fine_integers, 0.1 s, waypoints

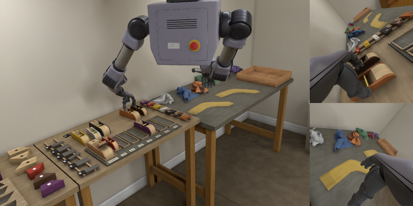R 627 -9 1017, -6 4 -100, 99 -11 -6, 96, tips 15 -12 123, 26 105 124, 5 106 125, -16 106 122, -40 102 103. L 435 500 928, 0 0 -100, -91 42 0, 66, tips 15 -6 124, 24 -87 125, 5 -87 125, -11 -40 66, -27 -38 60. Base. Camera -1220 -233 1698, 88 29 -39, 28 -96 -6
62741,-886,101706,-22853,-20514,180,9600,1500,-1204,12307,2592,10542,12444,500,10633,12532,-1610,10618,12174,-3972,10202,10319,43471,49955,92772,-16975,26428,27,6598,1510,-631,12443,2418,-8734,12549,500,-8725,12539,-1134,-4034,6557,-2709,-3784,5955,0,0,0

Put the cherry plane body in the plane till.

62677,-878,101711,-22852,-20514,180,9600,1499,-1201,12307,2592,10539,12445,500,10631,12533,-1610,10615,12175,-3972,10200,10320,43500,49911,90816,-16899,26534,-19,6553,1519,-664,12443,2394,-8738,12547,500,-8620,12539,-1153,-4007,6506,-2734,-3778,5964,-7,-6,2
